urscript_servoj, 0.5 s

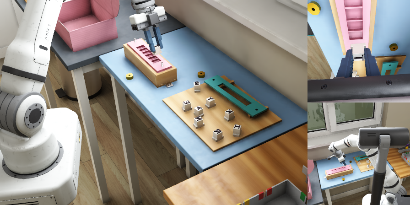R joints -55 35 92 -20 65 129, 431 402 112, 16 -32 -93, 89 45 1, 19. Torso joints 434. Camera 398 -949 877, 0 81 -59, 99 -7 -9
servoj([-0.9542, 0.6041, 1.6058, -0.3577, 1.1282, 2.2452])
rq_move(211)
set_torso([0.434])

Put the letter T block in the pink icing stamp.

servoj([-0.9609, 0.6119, 1.5869, -0.3367, 1.1462, 2.2791])
rq_move(225)
